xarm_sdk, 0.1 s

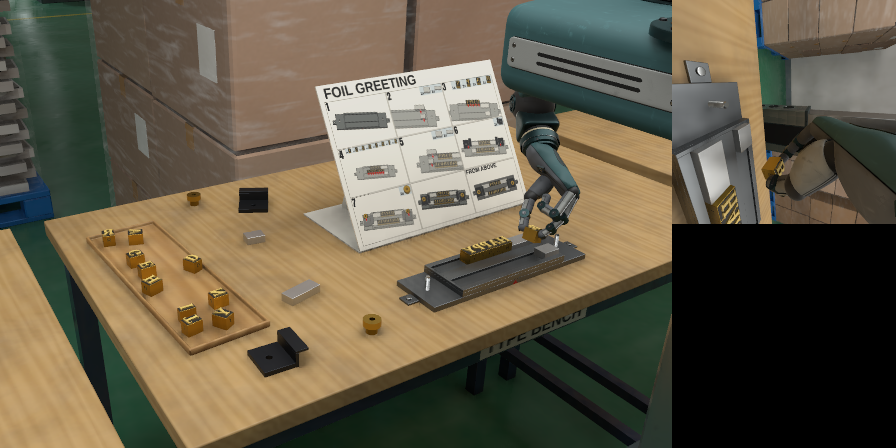R 360 -162 932, -13 68 -72, -98 -19 0, 11, tips 15 28 125, 15 65 125, 7 44 67. Base. Camera -369 705 1450, 76 -49 -43, -54 -84 1
arm.set_servo_cartesian([359.9, -162.2, 931.9, -179.9, 43.8, -79.1])
arm.set_gripper_position(98)
arm.move_thumb(15.0, 28.4, 124.7)
arm.move_index(14.9, 65.1, 125.5)
arm.move_middle(6.6, 43.9, 66.7)
base.move(0.0, 0.0, 0.0)

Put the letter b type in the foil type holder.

arm.set_servo_cartesian([360.5, -173.7, 919.7, -179.9, 43.3, -81.1])
arm.set_gripper_position(0)
arm.move_thumb(15.1, 34.2, 123.5)
arm.move_index(16.0, 60.6, 124.4)
arm.move_middle(6.6, 43.9, 66.6)
base.move(-0.1, 0.0, 0.0)
